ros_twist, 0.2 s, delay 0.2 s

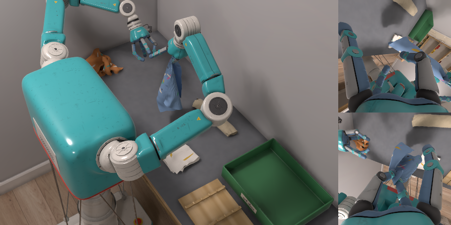R 416 29 408, 1 36 -93, -55 -78 -31, 0, tips 0 -4 124, 76 0 122, 0 6 128, -85 0 118. L 424 228 271, 0 -73 -68, 96 -19 20, 36, tips 0 24 123, 95 0 110, 0 -24 123, -96 0 108. Base. Camera -270 -937 1484, 37 53 -76, 83 -55 2

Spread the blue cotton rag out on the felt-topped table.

right_twist: {linear: {x: 0.000, y: -0.015, z: 0.002}, angular: {x: 0.09, y: -0.25, z: 0.60}}
right_gripper: {position: 0.000}
right_thumb: {thumb_x: 0.000, thumb_y: 0.000, thumb_z: 0.000}
right_index: {index_x: 0.000, index_y: 0.000, index_z: 0.000}
right_middle: {middle_x: 0.000, middle_y: 0.000, middle_z: 0.000}
right_ring: {ring_x: 0.000, ring_y: 0.000, ring_z: 0.000}
left_twist: {linear: {x: 0.007, y: -0.021, z: -0.024}, angular: {x: -0.13, y: 0.11, z: 0.12}}
left_gripper: {position: 0.036}
left_thumb: {thumb_x: 0.000, thumb_y: 0.000, thumb_z: 0.000}
left_index: {index_x: 0.000, index_y: 0.000, index_z: 0.000}
left_middle: {middle_x: 0.000, middle_y: 0.000, middle_z: 0.000}
left_ring: {ring_x: 0.000, ring_y: 0.000, ring_z: 0.000}
cmd_vel: {linear: {x: 0.000, y: 0.000}, angular: {z: 0.00}}
